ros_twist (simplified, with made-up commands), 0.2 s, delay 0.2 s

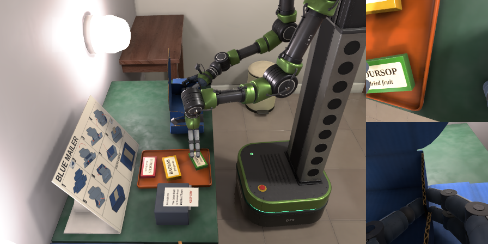R 550 -105 39, 90 -1 -43, -2 -100 -1, 0, tips 0 -8 144, 12 6 147, -12 6 145. L 534 304 34, 0 21 -98, -1 -98 -21, 126, tips 0 76 145, 12 -74 147, -12 -74 147. Base. Camera 592 1269 953, -1 -77 -64, -100 6 -5

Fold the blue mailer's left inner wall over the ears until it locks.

right_twist: {linear: {x: 0.000, y: 0.000, z: 0.000}, angular: {x: 0.00, y: 0.00, z: 0.00}}
right_gripper: {position: 0.000}
right_thumb: {thumb_x: 0.000, thumb_y: 0.000, thumb_z: 0.000}
right_index: {index_x: 0.000, index_y: 0.000, index_z: 0.000}
right_middle: {middle_x: 0.000, middle_y: 0.000, middle_z: 0.000}
left_twist: {linear: {x: 0.001, y: -0.007, z: 0.020}, angular: {x: -0.07, y: 0.03, z: 0.00}}
left_gripper: {position: 0.126}
left_thumb: {thumb_x: 0.000, thumb_y: -0.005, thumb_z: 0.005}
left_index: {index_x: 0.000, index_y: 0.000, index_z: 0.000}
left_middle: {middle_x: 0.000, middle_y: 0.000, middle_z: 0.000}
cmd_vel: {linear: {x: 0.000, y: 0.000}, angular: {z: 0.00}}
